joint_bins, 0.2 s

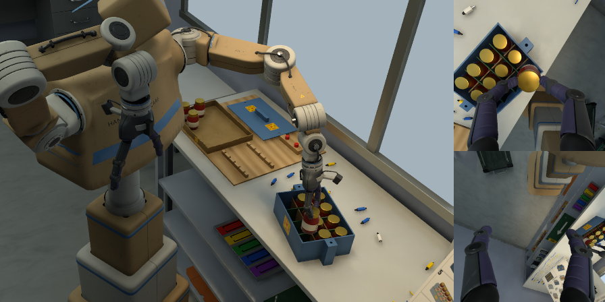R joints 153 31 -104 118 -84 56 84, 266 -222 510, 0 0 -100, 0 100 0, 126, tips 0 -74 146, 0 74 147. L joints 93 19 -114 65 -60 4 -125, 538 238 188, 22 -3 -97, 11 -99 6, 34, tips 0 24 145, 0 -26 146. Torso joints 651. Base. Camera 868 -888 1222, -40 70 -59, 84 54 7

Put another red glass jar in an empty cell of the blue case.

128 128 128 128 128 128 128 255 128 128 128 128 128 128 115 122 124 114 139 126 123 38 128 128 128 128 128 128 128 128 128 128
